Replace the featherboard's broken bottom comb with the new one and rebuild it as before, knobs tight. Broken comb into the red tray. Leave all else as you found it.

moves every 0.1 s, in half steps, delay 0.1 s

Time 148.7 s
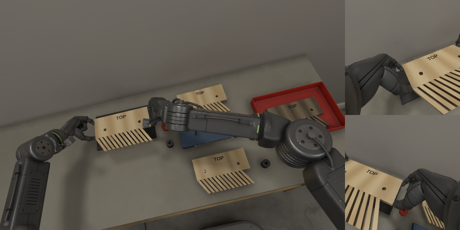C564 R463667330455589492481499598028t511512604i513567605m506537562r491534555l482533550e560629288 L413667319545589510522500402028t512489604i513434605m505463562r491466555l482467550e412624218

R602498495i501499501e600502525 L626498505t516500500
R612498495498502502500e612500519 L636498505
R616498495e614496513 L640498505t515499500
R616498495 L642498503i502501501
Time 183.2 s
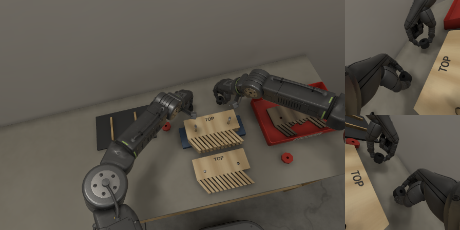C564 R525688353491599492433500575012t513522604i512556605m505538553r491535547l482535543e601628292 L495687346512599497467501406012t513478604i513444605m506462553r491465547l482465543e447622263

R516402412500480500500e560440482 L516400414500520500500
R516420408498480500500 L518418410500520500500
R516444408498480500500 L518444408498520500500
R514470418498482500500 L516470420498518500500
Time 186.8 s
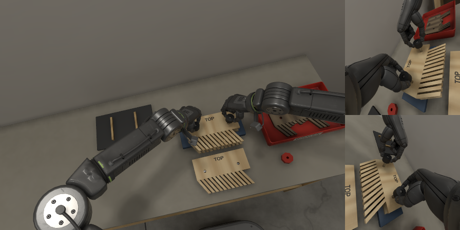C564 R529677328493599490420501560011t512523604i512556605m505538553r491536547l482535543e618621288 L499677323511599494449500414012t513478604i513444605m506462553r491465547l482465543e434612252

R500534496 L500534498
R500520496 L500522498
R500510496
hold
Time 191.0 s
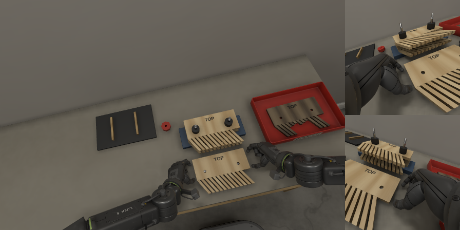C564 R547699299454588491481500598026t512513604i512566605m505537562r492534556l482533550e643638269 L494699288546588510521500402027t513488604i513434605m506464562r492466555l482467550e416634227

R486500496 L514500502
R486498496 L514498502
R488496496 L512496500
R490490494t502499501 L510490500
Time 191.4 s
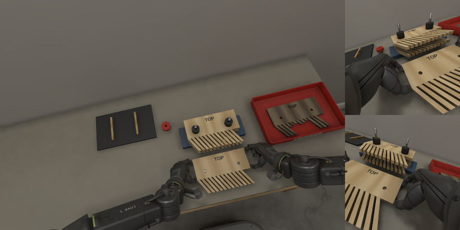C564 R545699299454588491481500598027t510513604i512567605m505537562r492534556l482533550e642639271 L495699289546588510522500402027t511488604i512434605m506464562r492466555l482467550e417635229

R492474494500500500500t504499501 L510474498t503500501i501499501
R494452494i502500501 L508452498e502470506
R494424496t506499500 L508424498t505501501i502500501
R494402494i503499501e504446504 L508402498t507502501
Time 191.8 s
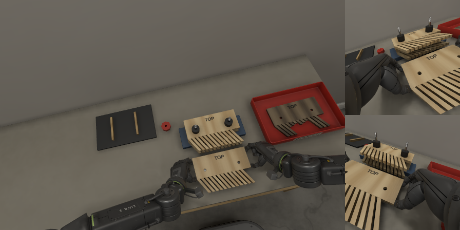C564 R544695299454588491482500598026t509513604i511567605m505537562r492534556l482533550e642638271 L496695289545589511522501402026t509487604i511433605m506464562r492466555l482467550e417633230

R494386496t507498501 L508386498i503501500
R494382494t508498501 L508382498t508502500
R492398494t509498501 L508398498i504500500
R492422494i503499500 L508420496t509502500
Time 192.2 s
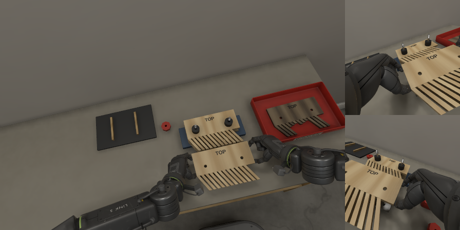C564 R545679299454589492483500598027t509512605i511566605m505537562r492534556l482533550e643630271 L496679289545589511522501403026t509488604i511434605m506464562r492466555l482467550e415624228

R492450494t510498500 L508450498t510502500
Ri504500501
Rt511499500i504500501 Lt511502500i504500501
Rt511499500
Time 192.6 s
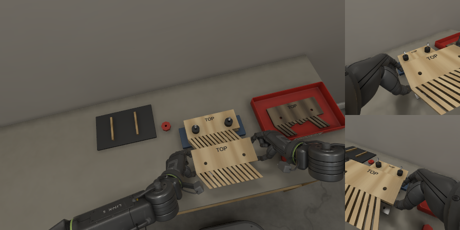C564 R545671299454589491482500598027t510512604i512566605m505537562r492534556l482533550e644625270 L495671289545589511522500402027t510488604i512433605m506464562r492466555l482467550e415619226

Rt512498500 Lt512502501
Ri504500500
R492500496t512498500 L510498498t512501501
R490498504t513499500i504500500 L508498508t513501500
R488496518 L506496522e506490516
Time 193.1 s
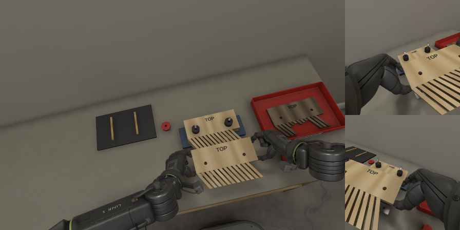C564 R545670299454589491482500598027t510512604i512566605m505537562r492534556l482533550e644625270 L495671289545589511522500402027t510488605i512434605m506464562r492466555l482467550e415619226

R482494542t514499501 L502494546t514501500i504500500e512486526
R478492566 L496492570e520482536
R474492590i504500501 L493490594t514501500
R471492606t514500500e454490540 L491490610
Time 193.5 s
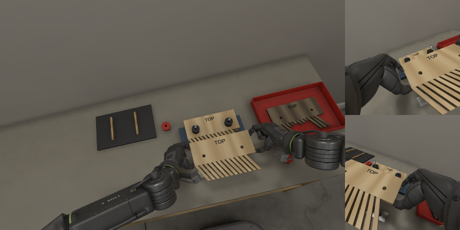C564 R543670306455589491482501598027t511511605i513566605m505537562r492534556l482533550e643624272 L494670296545589510522500402027t511488604i513434605m506464562r492466555l482467550e416618228

R471496612e452492542 L491494616t514501500
R471502608e446494542 L491500614i503499501e526490548
R472508590t514499499i503500500e450500538 L495508596e536498556
R476514570e456506532 L498514576t514500500
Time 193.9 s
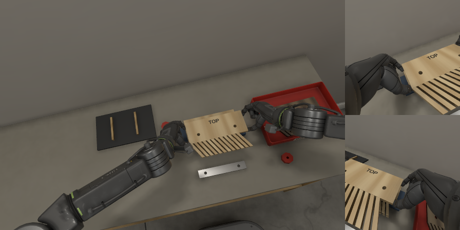C564 R540670324455589490482501598027t512512605i513567606m505537562r492534556l482533550e636623277 L490670314545589510521500402027t512488604i513434605m506464562r492466555l482467550e420615235

R480512544i502500500e470508522 L502512550
R484510522502500502500t514500500e476504516 L506510528
Re486508510
R488502498
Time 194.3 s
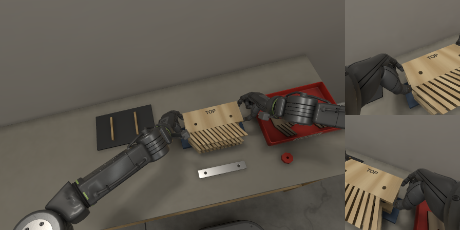C564 R539672332454589491482501598027t512512604i513567605m505537562r492534556l482533550e632623280 L489672322545589510521500402027t512488605i513434606m506464562r492466555l482467550e423615240

Lt515500499i502499500
hold
Ri501500501
hold
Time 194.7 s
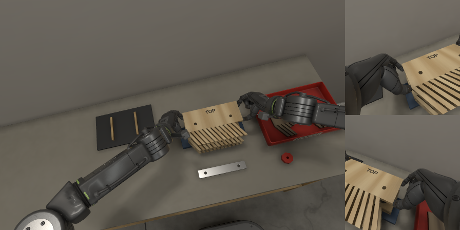C564 R539672332454589491482500598027t512512604i513567605m505537562r492534556l482533550e631624281 L489672322545589510521500402027t512488604i513433605m506464562r492466555l482467550e424616241

hold
R490500494t515500500 L512500500i501500500
R490502494 L512502500t515501500
R490506496i502501500 L512506500t516501500
R488510496t515501499 L510510500
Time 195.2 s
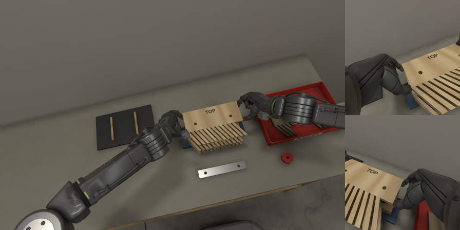C564 R539672332454589491482500598027t512512605i513566606m505537562r492534556l482533550e631624281 L489673322545589510521500402027t512488604i513433605m506464562r492466555l482467550e424616241

R488512496 L510512500t516500500
R488512494i501501499 L510512500
R490508494 Li501499500
hold
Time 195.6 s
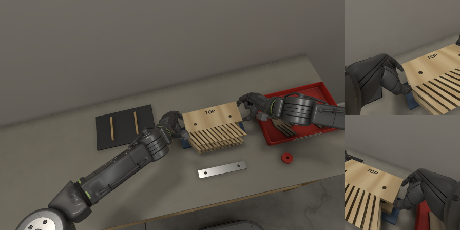C564 R539674332454589491482500598027t512512604i513567605m505537562r492534556l482533550e631625281 L489674323545589510521500402027t512488604i513434605m506464562r492466555l482467550e424617241

hold
Lt516500500
Ri501500501
hold
R490500494t515500500i501499501 L512498498
R490508494 L512506498
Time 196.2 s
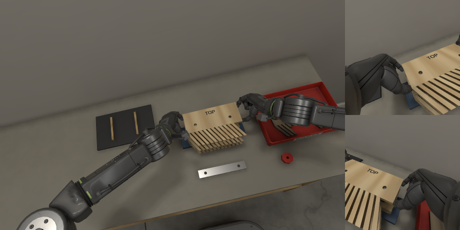C564 R539675332454589491482500598027t512512604i513567605m505537562r492534556l482533550e631625281 L489675323545589510521500402027t512488605i513433605m506464562r492466555l482467550e424617241

R490516494 L512514498t515500500
R490526494t515501500 L512526498
R490534494 L512532498i500499501
R490530494 L512530498
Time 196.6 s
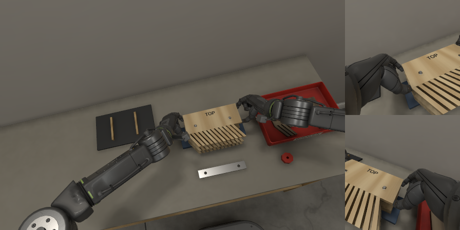C564 R539678332454589491482500598027t512512604i513566606m505537562r492534556l482533550e631627281 L489678323545589510521500402027t512488605i513433605m506464562r492466555l482467550e424619242

R490522494t515501500 L510522498
R494512494 L506512498t515500499i501499500
R500506496 L500506496
R508504498e504496498 L492504496
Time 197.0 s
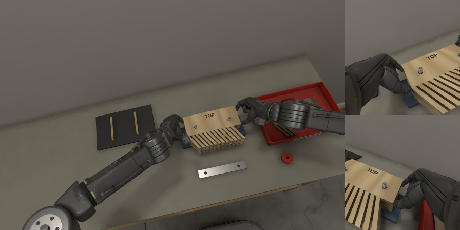C564 R539681332454588491481500598027t512512605i513567606m505537562r492534556l482533550e631629281 L489681323545589510521501402027t512488604i512433606m506464562r492466555l482467550e424621242

R516504500 L486506494
R522504502t511501500 L480504494
R522502502i499500500 L478502494t508499500i500501500
R518500500t505500500 L482500494t505499500
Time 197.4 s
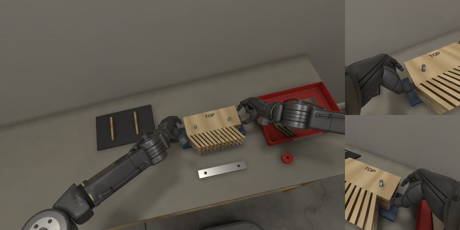C564 R541682333454588491481500598026t522513605i514566606m505537562r492534556l482533550e632628280 L486682322546588510521500402028t522488604i513433606m506464562r492466555l482467550e423622241

Rt502499500
Rt494499500 Lt492500501
Rt490499500 Lt489501501
Rt489500500 Lt489500500
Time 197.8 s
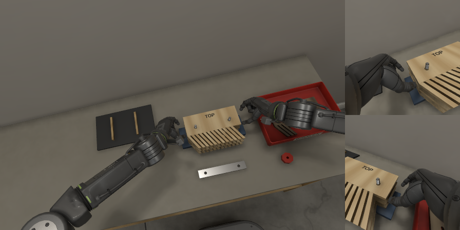C564 R543682333454588491482500598027t522512605i513566606m505537562r492534556l482533550e633628279 L485682322546588510521500402027t521488605i513433606m506464562r492466555l482467550e422622239

hold
hold
Rt499497500i500504500
Rt499491501i500511501
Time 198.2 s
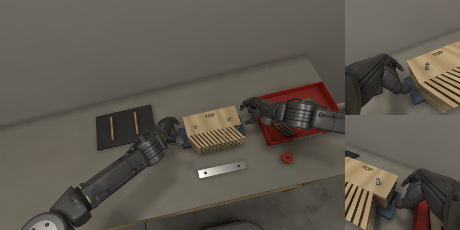C564 R543682333454588491482500598027t513512605i513566606m505537562r492534556l482533550e633628279 L484682322546588510521500402027t513488604i513433606m506464562r492466555l482467550e422622239

Rt499483500i500518500
Rt499481498i500518498
Rt500486497
hold
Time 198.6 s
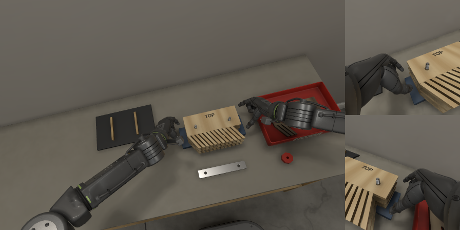C564 R543682333454588491482500598054t512494605i513586605m505537562r492534556l482533550e633628279 L484682322546588510521500402027t513488604i513433606m506464562r492466555l482467550e422622239

hold
hold
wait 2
R500494498 L502494498500504502500
R500490498500500498500 L502488498502510506500
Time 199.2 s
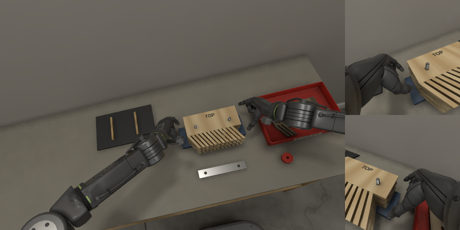C564 R543682333454588491482500598060t513490603i513588604m505537562r492534556l482533550e633628279 L484682322546588510521500402027t513488604i513433606m506464562r492466555l482467550e422622239

R500480496500500496500 L502478498502518512500e508472508
R496472492502500494500t500503501i500499500 L500470498504526516500t499502500i499498500e508462506
R490468480502500492500 L496466496504532520500e508456504
R480472462502500488500t500505502i500498501 L492464494504536522500e508456502
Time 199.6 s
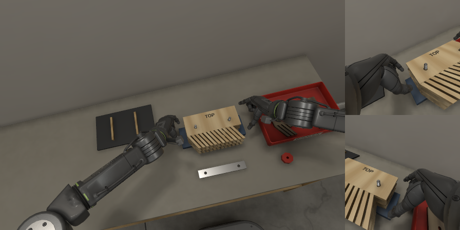C564 R543680333456589491482500598058t513491603i513586605m505537562r492534556l482533550e633627279 L485679322541591507512503401028t513488604i513433606m506464562r492466555l482467550e422619240

R470480440504500484500i500499500 L486464490504540524500e504460496
R460488422504500482500t500505501i500499500 L480466486504540526500t500501500e502464492
R452494408504500480500t500505501i500497501 L476468484506542526500e498472488
R447496402504500480500t500515502i500487503m500500498r500500498l500500499 L474470484506542526500e496478486
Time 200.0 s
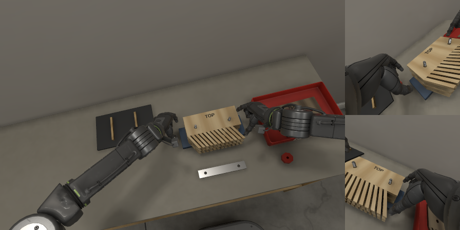C564 R538677324463593493482500598051t513496605i513583606m505537562r492534556l482533550e631624281 L482674320530595502490505401030t512490604i512432606m506464562r492466555l482467550e423612239

R447496400504500478500t500501499i500497497m500500501r500501500l500499500 L474472484506542526500e494486486
R447498398504500478500t500500496i500501497r500500501 L474472482504540526500e494488486
R447498398502498478500t500497494i500504494r500500501e416464538 L474472482504540526500e494492486
R447500398502498480500t500501493i500499493e400444537 L474472482504540524500e494494486
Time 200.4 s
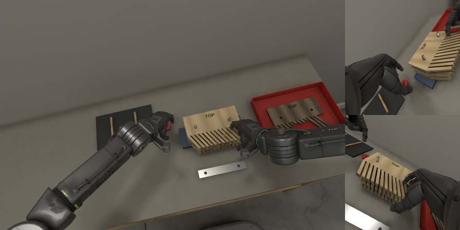C564 R531677308474596495482500598044t513501604i513578604m505537562r492534556l482532550e623623285 L477670318517599500468505405030t512490604i512432606m506464562r492466555l482467550e422609236

R449506404504498480500t500503494i500496494e386426531 L476474482504538524500
R456516414504500478500t500505493i500496494e380426525 L478478484504534520500
R468540434504500478500t500505493i500496494e382440517 L482482488504526516500
R478560454504500478500t500506499i500494500m500500499r500500499e384452509 L488488492502518512500
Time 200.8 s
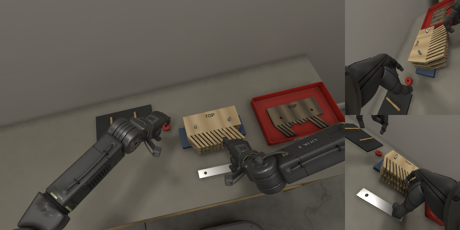C564 R523678294485599497482500598037t513505596i513574596m505537563r492534556l482532550e607613290 L473666315504600500449502414030t512490604i512432606m506464562r492466555l482467550e421608234

R488580474504500480500t500501498i500499498r500501500e394468505
R496586488502500480500t500504498i500498499r500501500e406488503
R500574496502500484500t500510497i501490497m500500499r500500499l501501499e430508502
R502556498502500488500t500500498i500500497m500500501r500499500l501500500e452518502
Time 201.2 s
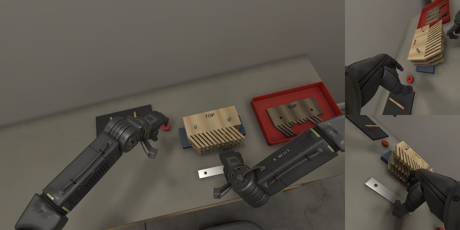C564 R521690290496600499482500598031t513510592i513570594m505537562r492534555l482532550e589607291 L471665315500600500444500417030t512490604i512432606m506464562r492466555l482467550e420608233

R502534498t500501500i500499500m500500501
Rt500498499i499502499r500500501l500500501
Rt500499499i500500499
hold
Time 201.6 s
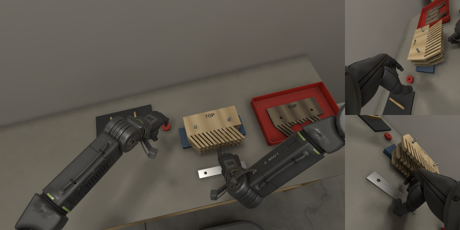C564 R521696290500600500482500598027t513512591i513567592m505537563r492534556l482533550e583610292 L471665315500600500444500417030t512490604i512432606m506464562r492466555l482467550e420608233

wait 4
L504498498
R504498500
hold
L504498498
hold
hold
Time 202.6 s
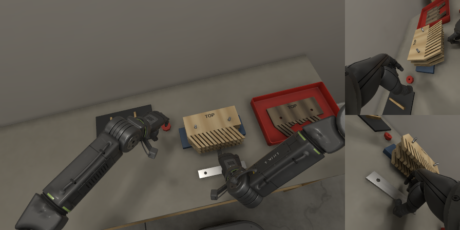C564 R521696290500600500482500598028t513511590i513567591m505537563r492534556l482533550e584610292 L472665315500600500444500417030t512490604i512432606m506464562r492466555l482467550e420608233

R502508498t500501500i500499500
R502518498t500505499i500495499m500500499r500500499l500500499
R502532498t500502500i500499500m500499500l500500499
R502540500t501505499i501495499m500500499r500500499
R502538500t500499501i500501501m499500500r500500501l500500501
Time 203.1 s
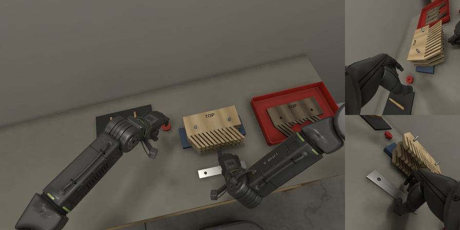C564 R521698290500600500482500598024t513514590i513564591m505537562r492534555l482533549e583612292 L472665315500600500444500417030t512490604i512432606m506464562r492466555l482467550e420608233

R502532500t500500501i500499500r500500501
R502522498t500499500i500499500r499500500
R502514498t501504499i501494499m501500499r500500498l500500498
Rt500501500i500499500m501500500r500500499l501500500
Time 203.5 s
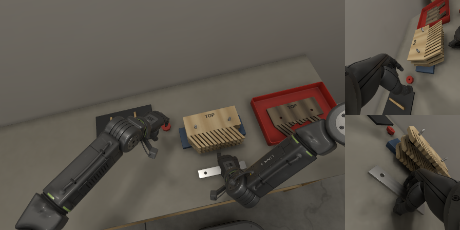C564 R521704290500600500482500598023t513515591i514563591m505537562r492534556l482533550e582616293 L472665315500600500444500417030t512490604i512432606m506464562r492466555l482467550e420608233

Ri499501501
Rt500499501i499503502m500500501r500500501l500500501
Ri500501501
Rt500503500i500496500m500500499r500500499l500500499
Rt500508498i501492498m500500497r500500497l501500498
Rt501511497i502489496
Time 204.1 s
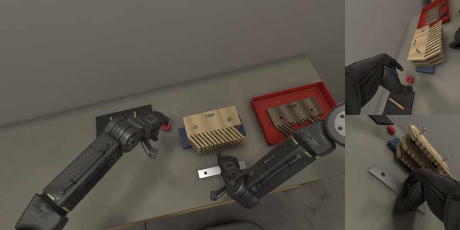C564 R521704290500600500482500598019t514517590i514560591m505537562r492534555l482533550e582617293 L472665315500600500444500417030t512490604i512432606m506464562r492466555l482467550e420608233

Rt501510498i501491497m500500497l501500498
Ri501491497m500500497r500500498l500500498
Rr500500498
Rt502510497i502489497m500500497r500500498l500500498
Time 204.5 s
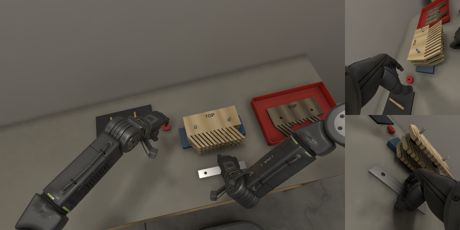C564 R521704290500600500482500598014t513521590i514557590m505537558r492534552l483533547e582617293 L472665315500600500444500417030t512490604i512432606m506464562r492466555l482467550e420608233

Rt501510497r500500498
hold
Rm500500498r500500498l500501498
hold
hold
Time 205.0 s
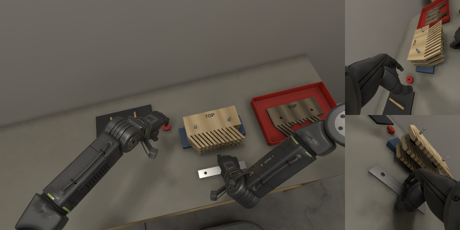C564 R521704290500600500482500598014t514521590i515557591m505537555r492534549l482533545e582617293 L472665315500600500444500417030t512490604i512432606m506464562r492466555l482467550e420608233

R502500498m500501498r500501499l500501499
R502494498
R502478498e498478496
R502460498
R502438498i501490495r499501499l500501499
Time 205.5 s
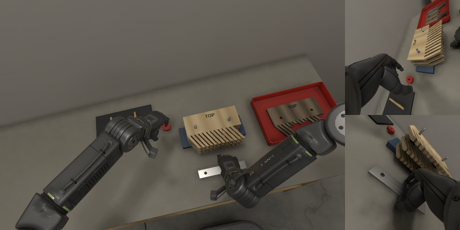C564 R521703290500600500482500598014t514521591i515557592m505538552r492534548l482535543e582616293 L472666315500600500444500417030t512490604i512432606m506464562r492466555l482467550e420608233

R502426498
R502428498
R502442498
R502462498
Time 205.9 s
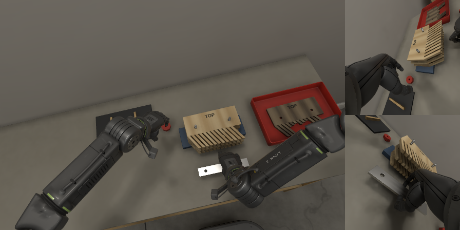C564 R521693290500600500482500598014t514521591i514557592m505538552r491535547l481536543e585609291 L472665315500600500444500417030t512490604i512432606m506464562r492466555l482467550e420608233

hold
hold
hold
hold
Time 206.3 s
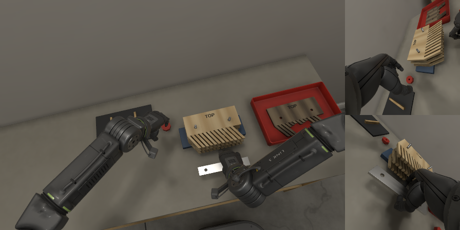C564 R521690290500600500482500598014t514521591i514557592m505538552r491535547l481536543e586606291 L472665315500600500444500417030t512490604i512432606m506464562r492466555l482467550e420608233

R500484504e494474492
R500468510e494450484
R498438520500498502500e506432476
R496416530e526430474
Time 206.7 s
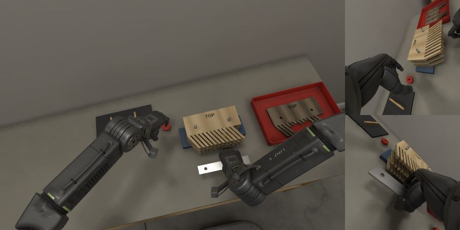C564 R521687291500600500482500598014t514521591i514557592m505538552r491535547l481536543e585603290 L472665315500600500444500417030t512490604i512432606m506464562r492466555l482467550e420608233

R494406546500498504500e538440476
R492412562e538456480
R486434582500500504500e534488494
R483458600500500504500
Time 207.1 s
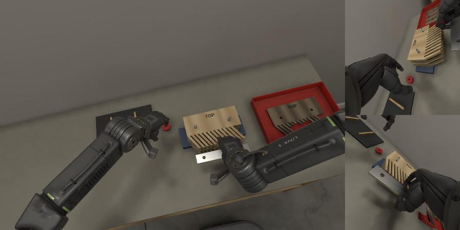C564 R520674299498600500481500598014t514521591i514557592m505538552r491535547l481536543e590593286 L472665315500600500444500417030t512490604i512432606m506464562r492466555l482467550e420608233

R481482614498500506500 L502498498
R483498618
R485510606500498504500
R488518586e484534514
